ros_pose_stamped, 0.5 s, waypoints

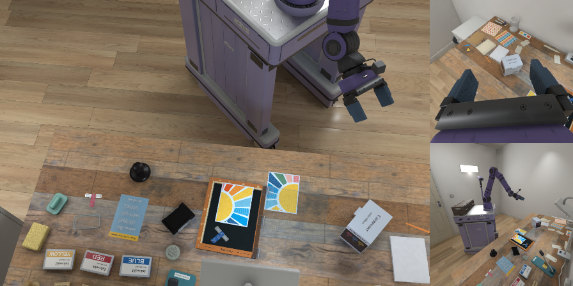R 795 -368 416, 88 -14 -45, -5 -98 20, 94. Camera 1048 -1028 1417, -39 25 -89, 61 79 -5
pose: {position: {x: 0.7953, y: -0.3679, z: 0.4162}, orientation: {x: 0.850, y: 0.029, z: 0.517, w: 0.098}}
gripper: {position: 0.0940}

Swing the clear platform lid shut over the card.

pose: {position: {x: 0.8744, y: -0.4698, z: 0.3120}, orientation: {x: 0.893, y: -0.167, z: 0.395, w: 0.140}}
